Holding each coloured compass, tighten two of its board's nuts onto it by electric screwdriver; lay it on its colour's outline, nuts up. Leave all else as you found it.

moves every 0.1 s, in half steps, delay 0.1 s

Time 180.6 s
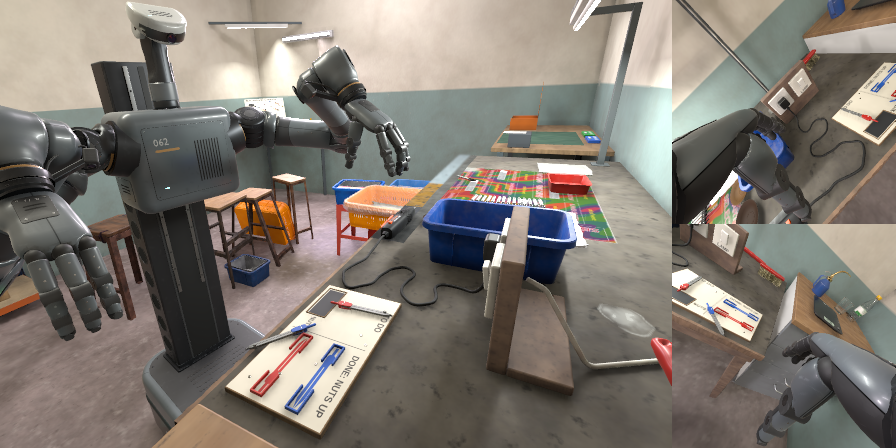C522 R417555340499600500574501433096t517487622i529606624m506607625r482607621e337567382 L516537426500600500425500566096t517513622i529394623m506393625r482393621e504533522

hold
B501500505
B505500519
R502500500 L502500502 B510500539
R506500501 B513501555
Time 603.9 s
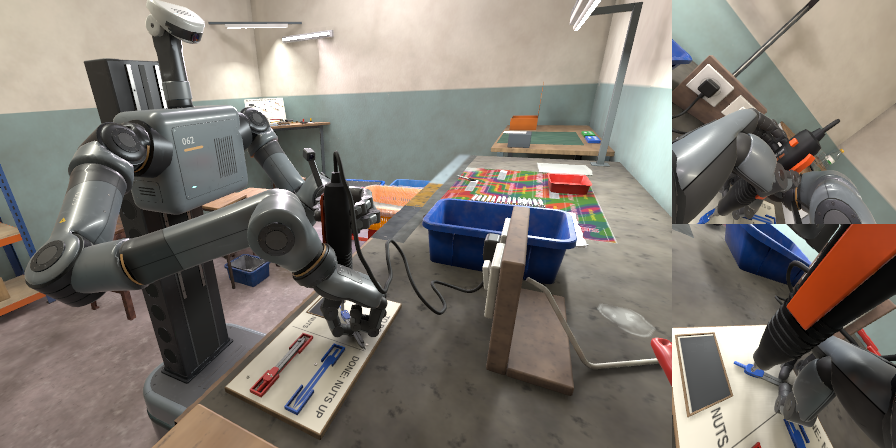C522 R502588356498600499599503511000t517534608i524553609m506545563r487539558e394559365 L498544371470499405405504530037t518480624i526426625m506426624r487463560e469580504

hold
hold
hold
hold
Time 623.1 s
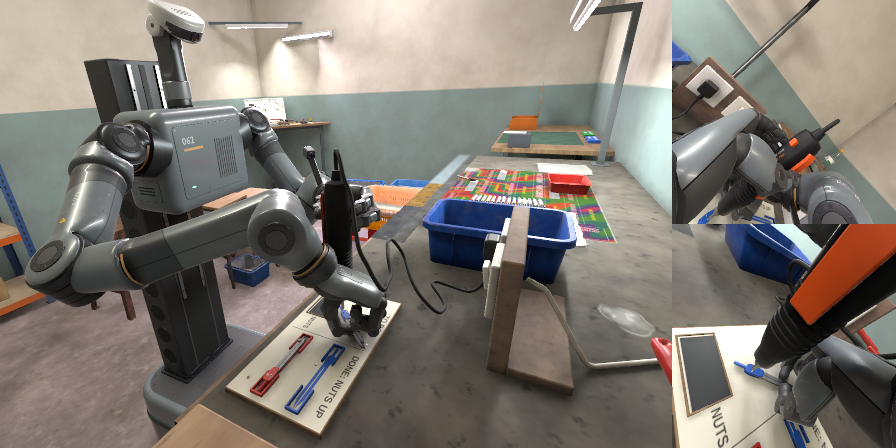C522 R502588356498600499599503511000t517534608i524553609m506545563r487539558e394559365 L498543371470499405405504530037t518480624i526426625m506426624r487463560e470579504

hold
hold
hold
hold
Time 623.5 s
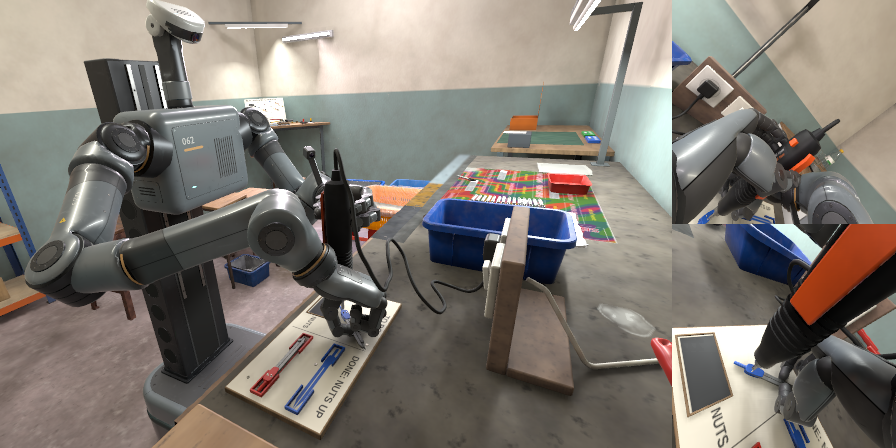C522 R502588356498600499599503511000t517534608i524553609m506545563r487539558e394559365 L498543371470499405405504530037t518480624i526426625m506426624r487463560e470579504

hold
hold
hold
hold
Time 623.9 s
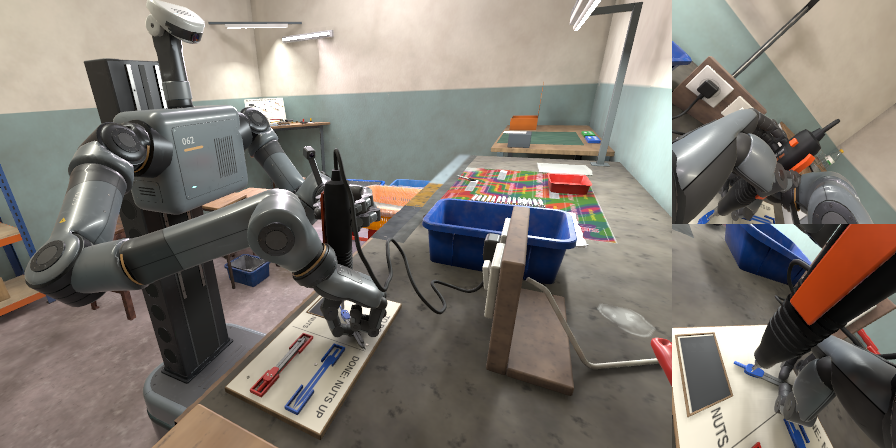C522 R502588356498600499599503511000t517534608i524553609m506545563r487539558e394559365 L498543371470499405405504530037t518480624i526426625m506426624r487463560e470579504

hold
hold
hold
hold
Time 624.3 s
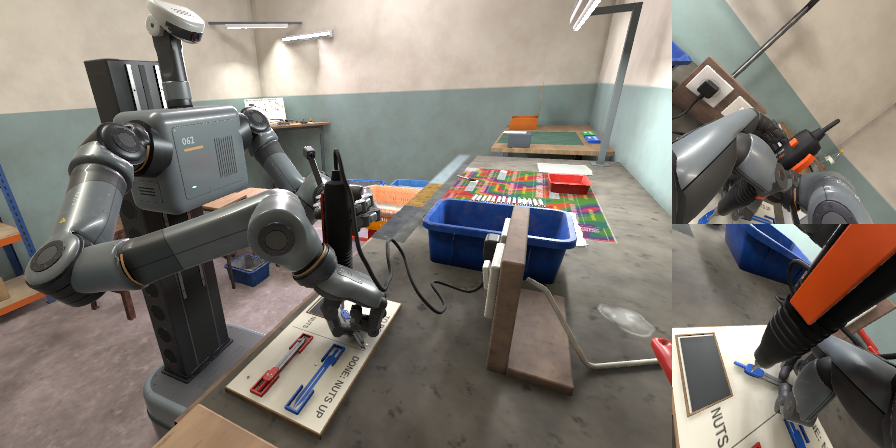C522 R502588356498600499599503511000t517534608i524553609m506545563r487539558e394559365 L498543371470499405405504530037t518480624i526426625m506426624r487463560e470579504

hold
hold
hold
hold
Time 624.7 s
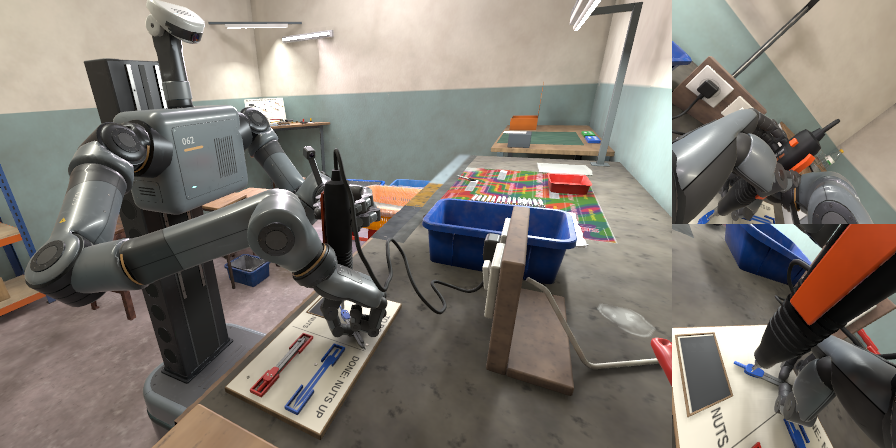C522 R502588356498600499599503511000t517534608i524553609m506545563r487539558e394559365 L498543371470499405405504530037t518480624i526426625m506426624r487463560e470579504

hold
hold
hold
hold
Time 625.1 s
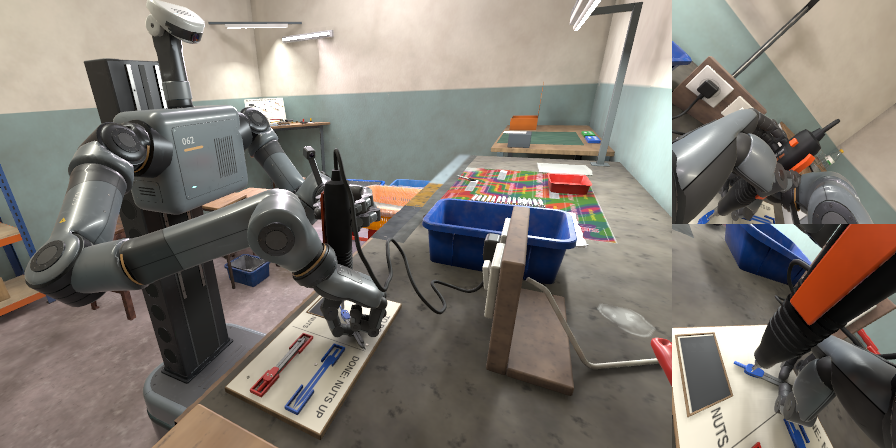C522 R502588356498600499599503511000t517534608i524553609m506545563r487539558e394559365 L498543371470499405405504530037t518480624i526426625m506426624r487463560e470579504

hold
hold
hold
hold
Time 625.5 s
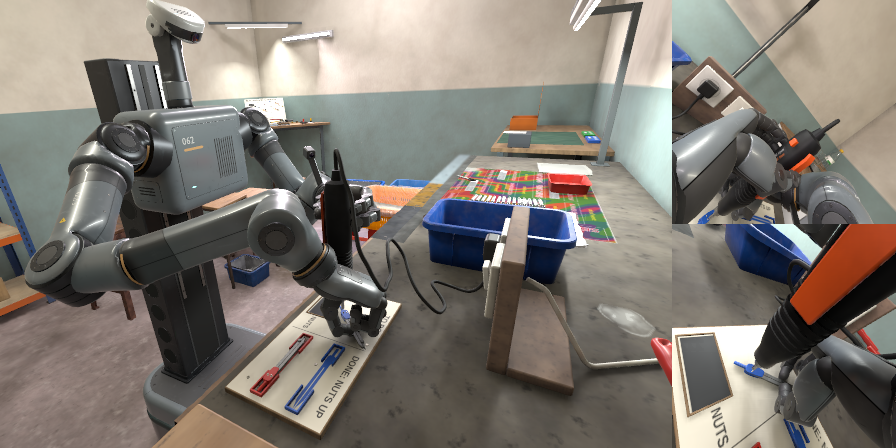C522 R502588356498600499599503511000t517534608i524553609m506545563r487539558e394559365 L498543371470499405405504530037t518480624i526426625m506426624r487463560e470579504

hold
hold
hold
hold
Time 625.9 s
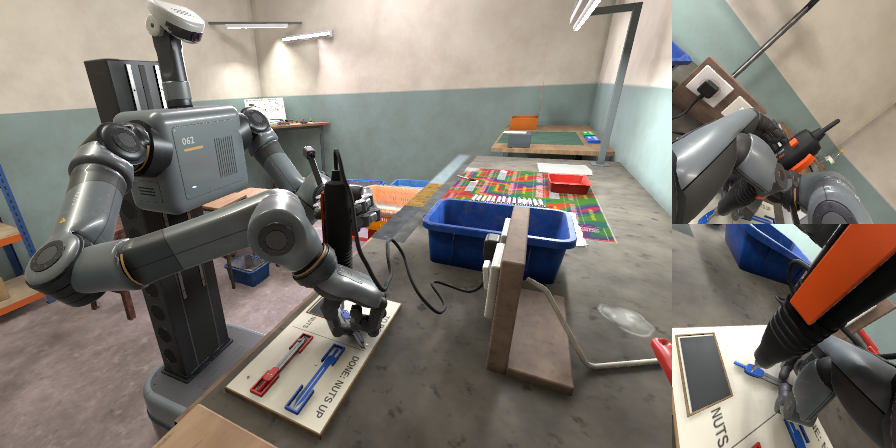C522 R502588356498600499599503511000t517534608i524553609m506545563r487539558e394559365 L498543371470499405405504530037t518480624i526426625m506426624r487463560e470579504

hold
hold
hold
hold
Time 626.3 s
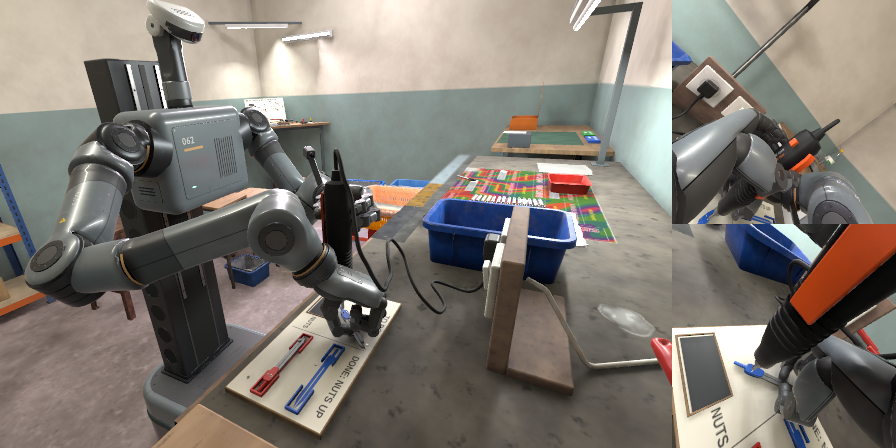C522 R502588356498600499599503511000t517534608i524553609m506545563r487539558e394559365 L498543371470499405405504530037t518480624i526426625m506426624r487463560e470579504

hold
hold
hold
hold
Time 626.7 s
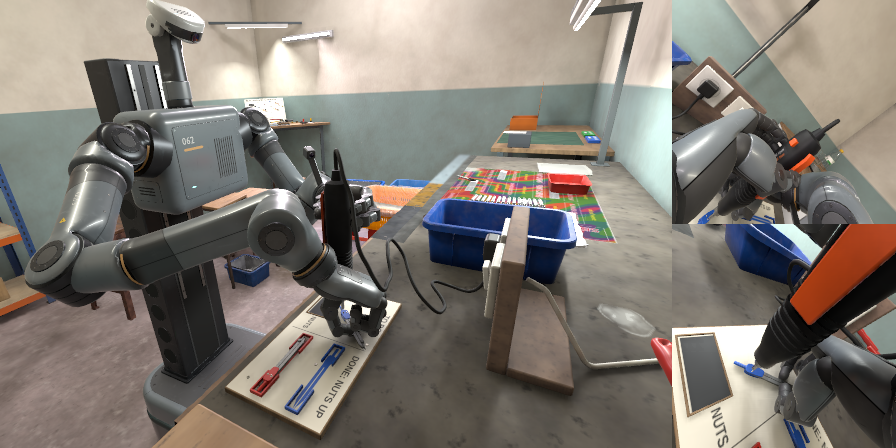C522 R502588356498600499599503511000t517534608i524553609m506545563r487539558e394559365 L498543371470499405405504530037t518480624i526426625m506426624r487463560e470579504

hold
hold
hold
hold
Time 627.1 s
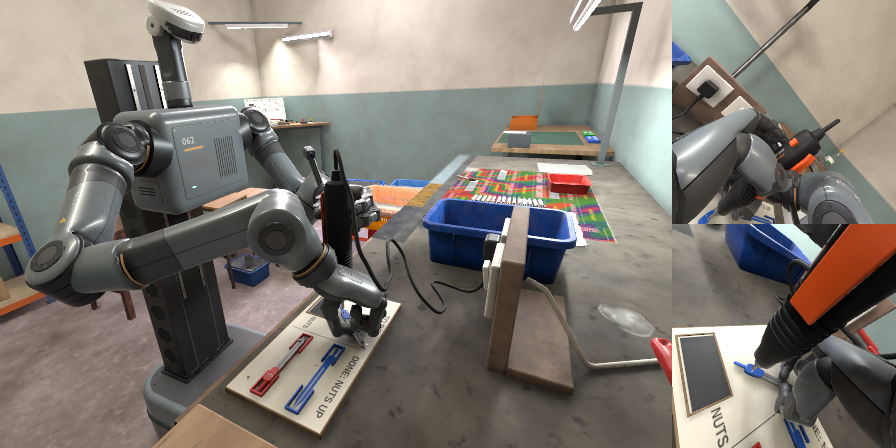C522 R502588356498600499599503511000t517534608i524553609m506545563r487539558e394559365 L498543371470499405405504530037t518480624i526426625m506426624r487463560e470579504

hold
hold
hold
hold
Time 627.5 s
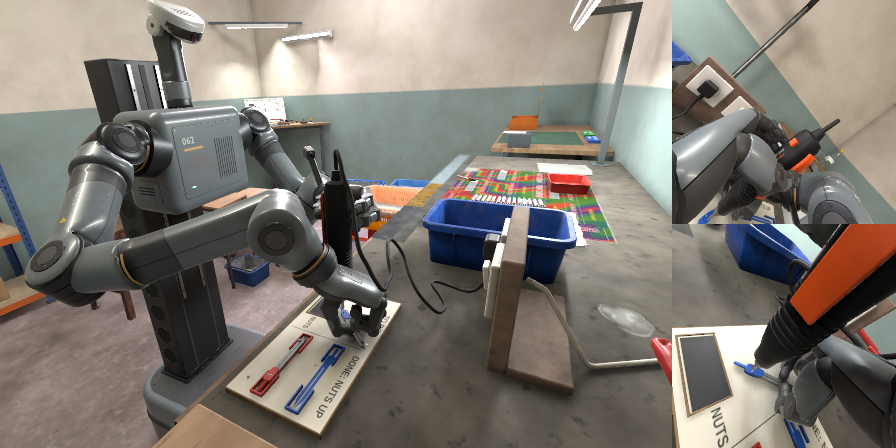C522 R502588356498600499599503511000t517534608i524553609m506545563r487539558e394559365 L498543371470499405405504530037t518480624i526426625m506426624r487463560e470579504

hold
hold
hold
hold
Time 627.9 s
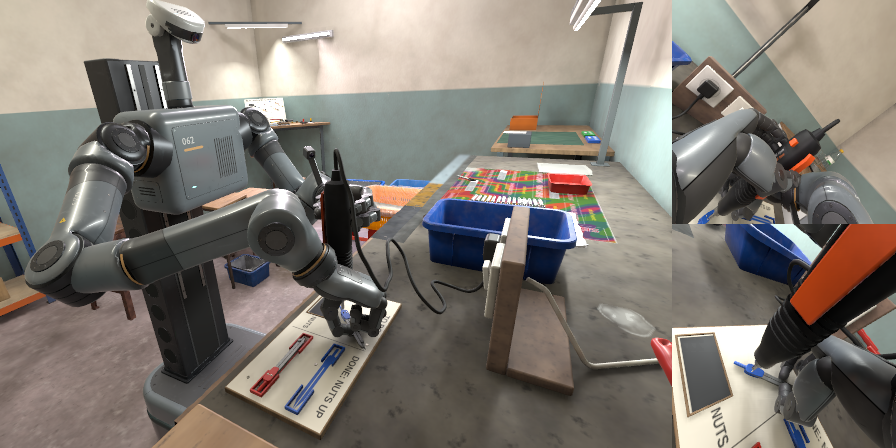C522 R502588356498600499599503511000t517534608i524553609m506545563r487539558e394559365 L498543371470499405405504530037t518480624i526426625m506426624r487463560e470579504

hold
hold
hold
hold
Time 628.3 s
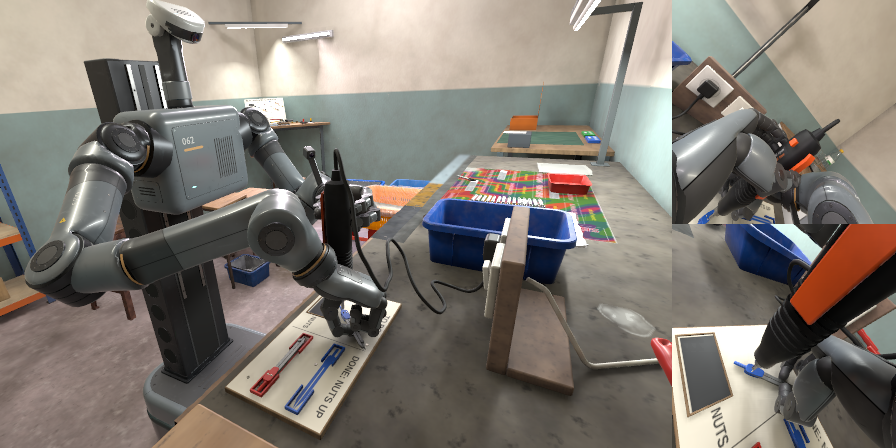C522 R502588356498600499599503511000t517534608i524553609m506545563r487539558e394559365 L498543371470499405405504530037t518480624i526426625m506426624r487463560e470579504

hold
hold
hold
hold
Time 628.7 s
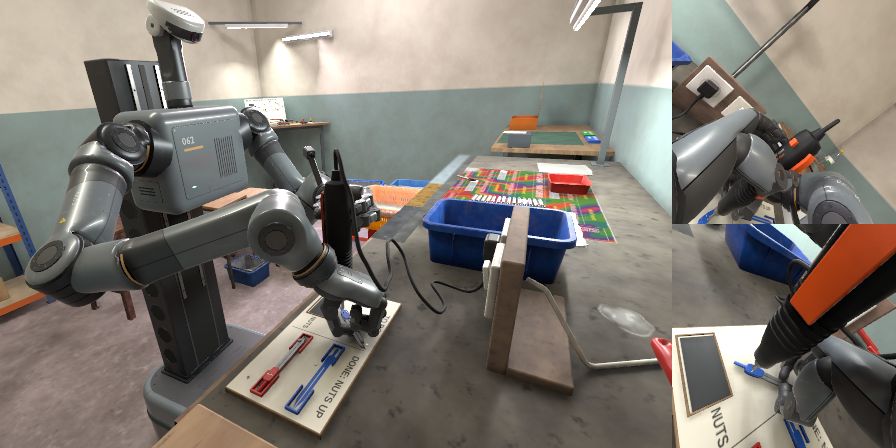C522 R502588356498600499599503511000t517534608i524553609m506545563r487539558e394559365 L498543371470499405405504530037t518480624i526426625m506426624r487463560e470579504

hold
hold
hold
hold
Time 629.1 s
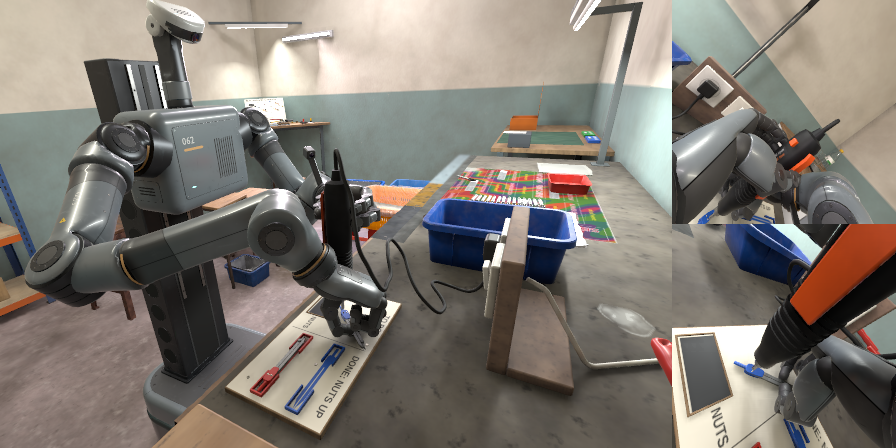C522 R502588356498600499599503511000t517534608i524553609m506545563r487539558e394559365 L498543371470499405405504530037t518480624i526426625m506426624r487463560e470579504

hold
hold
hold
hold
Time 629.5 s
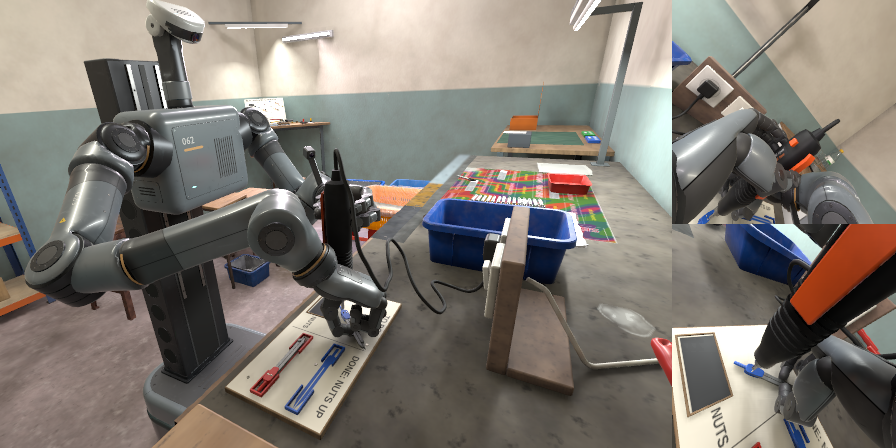C522 R502588356498600499599503511000t517534608i524553609m506545563r487539558e394559365 L498543371470499405405504530037t518480624i526426625m506426624r487463560e470579504

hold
L498500498
L500502498
L500502498
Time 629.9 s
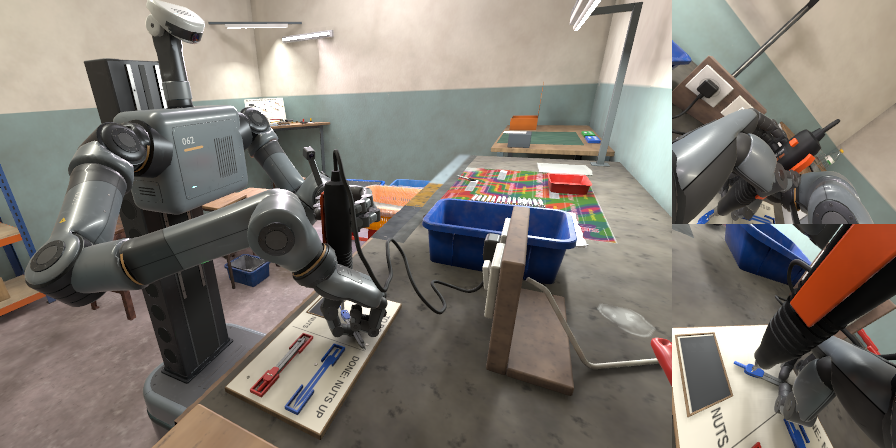C522 R502588356498600499599503511000t517534608i524553609m506545563r487539558e394559365 L498543371470499405405504530037t518480624i526426625m506426624r487463560e470579504

L500502500
hold
hold
hold
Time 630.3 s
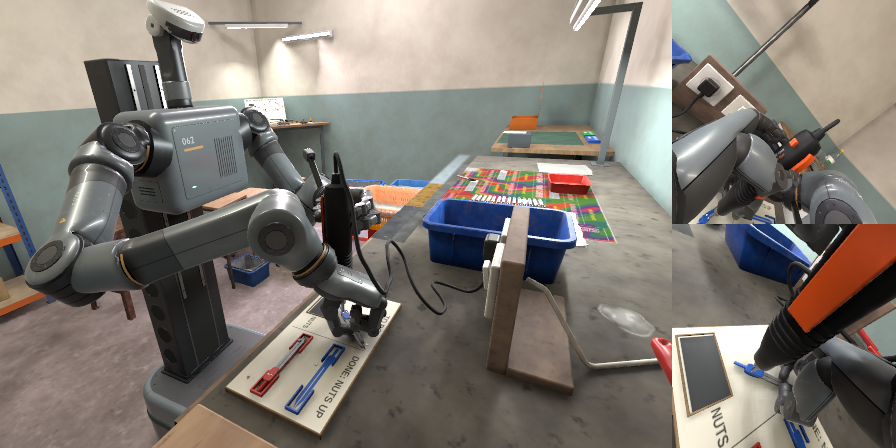C522 R502588356498600499599503511000t517534608i524553609m506545563r487539558e394559365 L498544371470499405405504530037t518480624i526426625m506426624r487463560e469580503

hold
hold
hold
hold
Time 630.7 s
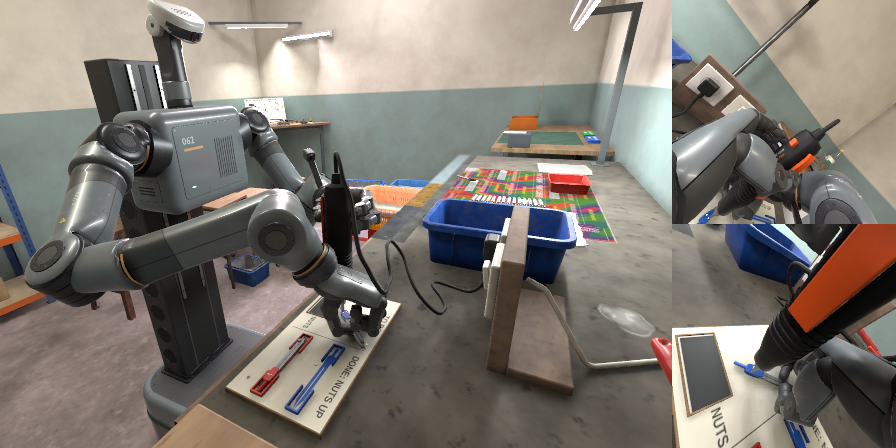C522 R502588356498600499599503511000t517534608i524553609m506545563r487539558e394559365 L498544371470499405405504530037t518480624i526426625m506426624r487463560e469580503

hold
hold
hold
hold
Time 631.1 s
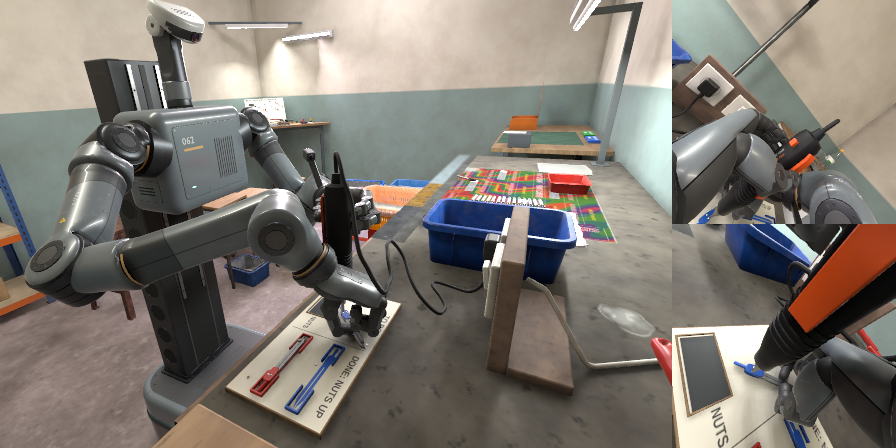C522 R502588356498600499599503511000t517534608i524553609m506545563r487539558e394559365 L498544371470499405405504530037t518480624i526426625m506426624r487463560e469580503

hold
hold
hold
hold
